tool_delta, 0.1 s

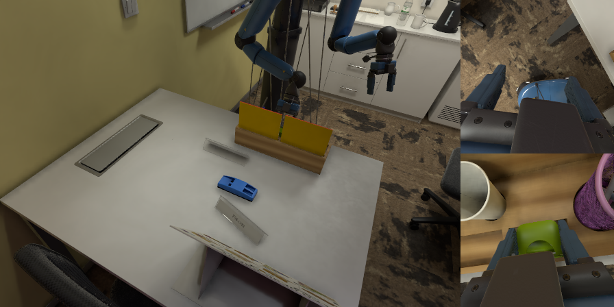R 256 776 999, -25 83 -50, -88 1 47, 63. L 687 623 1099, 11 93 -36, -96 0 -30, 94. Base. Camera 1144, 2 68 73, 100 -3 0

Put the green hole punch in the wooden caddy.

R501501500499500500490 L500500500500500500500 B500500500
